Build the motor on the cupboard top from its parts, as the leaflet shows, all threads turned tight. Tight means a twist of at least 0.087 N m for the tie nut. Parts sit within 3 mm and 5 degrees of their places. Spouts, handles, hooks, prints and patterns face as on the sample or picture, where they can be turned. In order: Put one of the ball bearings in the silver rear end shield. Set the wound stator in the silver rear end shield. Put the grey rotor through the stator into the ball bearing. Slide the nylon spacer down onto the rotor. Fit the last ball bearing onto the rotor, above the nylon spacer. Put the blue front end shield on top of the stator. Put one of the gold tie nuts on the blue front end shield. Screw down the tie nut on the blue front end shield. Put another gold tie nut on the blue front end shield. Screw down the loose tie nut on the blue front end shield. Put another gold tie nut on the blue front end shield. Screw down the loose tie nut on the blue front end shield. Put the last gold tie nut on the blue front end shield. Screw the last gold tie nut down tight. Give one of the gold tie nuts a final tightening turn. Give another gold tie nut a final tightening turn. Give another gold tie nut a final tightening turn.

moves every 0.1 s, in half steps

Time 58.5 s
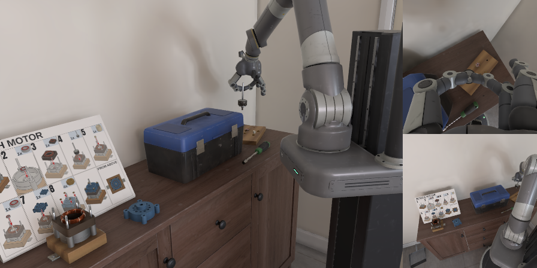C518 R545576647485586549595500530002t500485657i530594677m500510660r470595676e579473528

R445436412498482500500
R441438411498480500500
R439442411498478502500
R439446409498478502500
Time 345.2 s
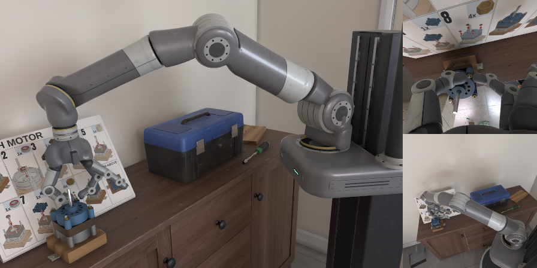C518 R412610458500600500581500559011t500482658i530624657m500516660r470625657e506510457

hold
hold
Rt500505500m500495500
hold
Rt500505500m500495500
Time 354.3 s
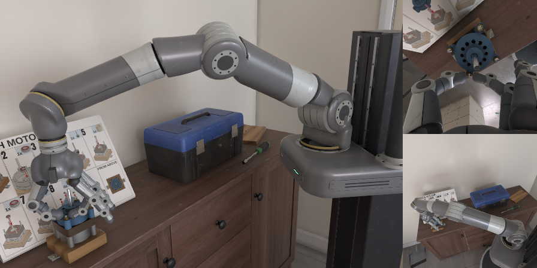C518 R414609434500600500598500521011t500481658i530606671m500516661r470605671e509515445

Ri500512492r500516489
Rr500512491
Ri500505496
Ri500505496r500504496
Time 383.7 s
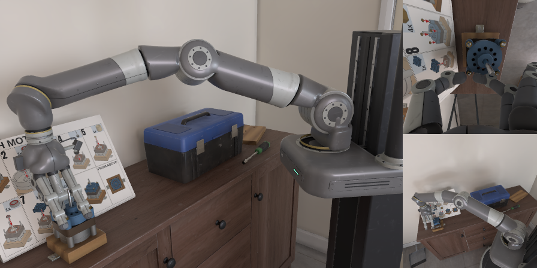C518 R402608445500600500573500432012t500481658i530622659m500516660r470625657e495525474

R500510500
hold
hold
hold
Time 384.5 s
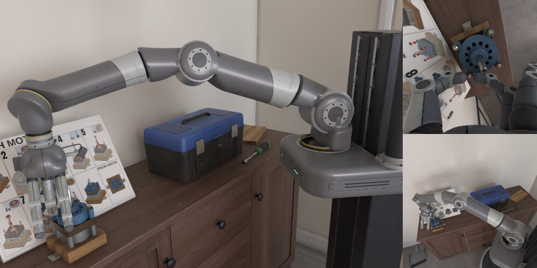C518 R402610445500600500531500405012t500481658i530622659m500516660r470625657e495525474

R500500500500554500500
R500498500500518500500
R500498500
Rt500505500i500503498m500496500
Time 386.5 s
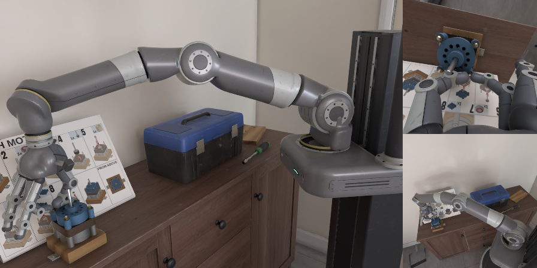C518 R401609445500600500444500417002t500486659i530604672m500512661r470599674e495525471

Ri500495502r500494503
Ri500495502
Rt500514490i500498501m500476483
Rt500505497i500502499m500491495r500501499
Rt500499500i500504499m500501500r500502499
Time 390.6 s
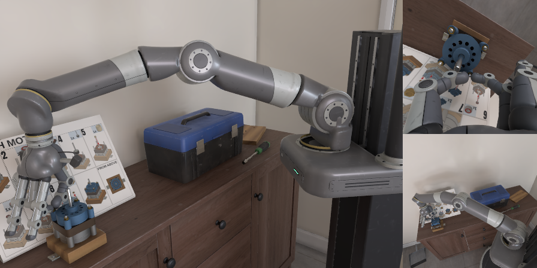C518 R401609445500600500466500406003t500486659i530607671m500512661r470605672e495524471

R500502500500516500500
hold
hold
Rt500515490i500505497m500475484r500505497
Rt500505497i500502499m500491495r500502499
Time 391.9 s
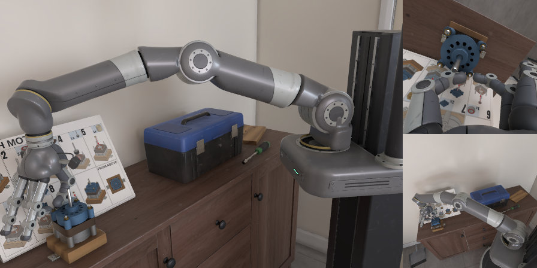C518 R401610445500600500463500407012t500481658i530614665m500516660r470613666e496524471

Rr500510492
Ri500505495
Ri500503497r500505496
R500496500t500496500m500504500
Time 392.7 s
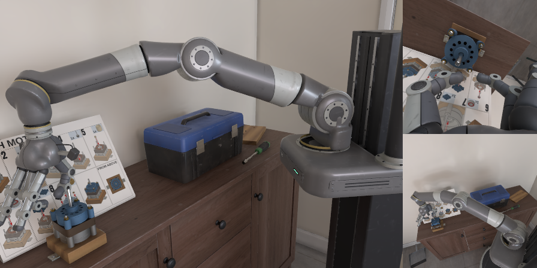C518 R402602445500600500463500407028t500474658i530624657m500524660r470623658e497522471

R517432506499500506500t500490502m500509500e524440519
R531456507499500510500t500487507m500517511
R539464508497500512500t500480516m500522518
R545470509497500514500t500481516m500517515
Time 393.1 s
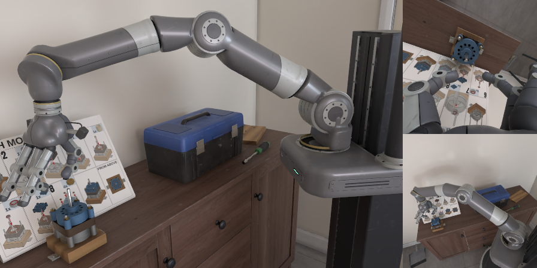C518 R407590446493600499463496407057t500461665i530624657m500541671r470623659e505505476

R551478511496500516500m500509507
R557482512496500518500
R559484514496500518500
R567482515494498519500
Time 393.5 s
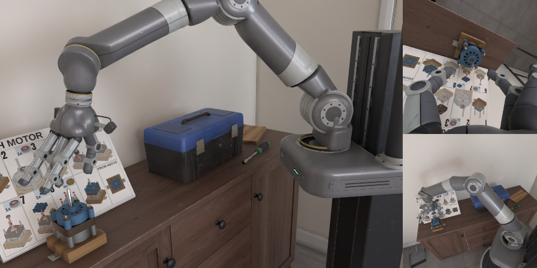C518 R419585448479598496464488407081t500446677i530624657m500551678r470623659e522486482

R577478516494500523500t500501499
R567482515496500520500
R533492508
R506502503500500500500
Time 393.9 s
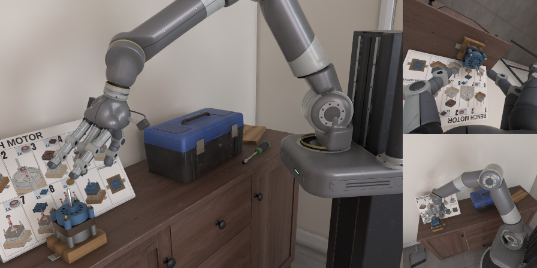C518 R432581451465594492467480408080t500447676i530624657m500551678r470623659e539474485

hold
hold
R500500500
hold
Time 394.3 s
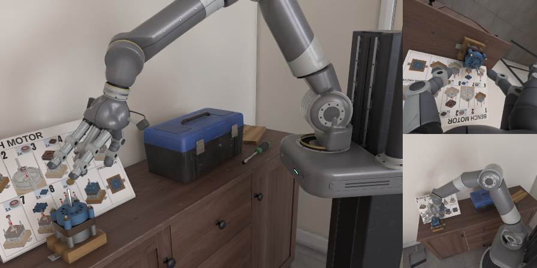C518 R431582451466594492467480408080t500447676i530624657m500551678r470623659e539475485

R498502500
hold
hold
hold
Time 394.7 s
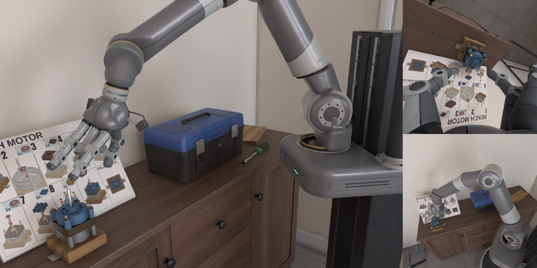C518 R431582451466594492467481408080t500447676i530624657m500551678r470623659e539475485

hold
hold
hold
hold
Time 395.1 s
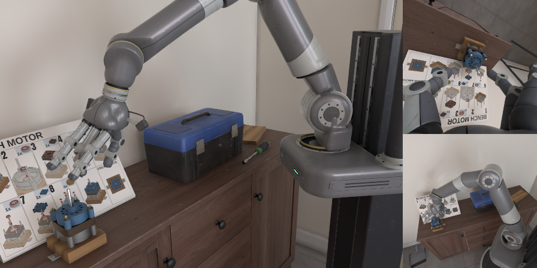C518 R431582451466594492467481408080t500447676i530624657m500551678r470623659e539475485

done
